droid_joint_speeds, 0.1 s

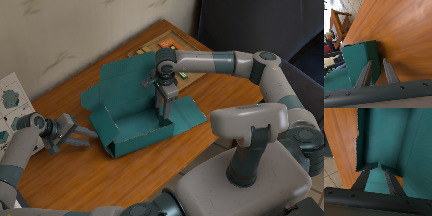R joints 72 30 -78 98 -105 96 -22, 608 -128 86, 0 0 -100, 100 -3 0, 51. L joints 58 48 -66 92 107 -63 29, 613 165 80, -1 -70 -71, 1 71 -70, 36. Torso joints 696. Base. Camera -324 468 1420, 54 -34 -77, -49 -87 5

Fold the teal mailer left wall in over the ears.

[-0.01, 0.00, -0.01, -0.01, -0.01, -0.01, 0.00, 0.59, 0.05, -0.11, -0.05, 0.04, -0.08, 0.09, 0.19, 0.61, 0.007, 0.000, 0.000, 0.00]
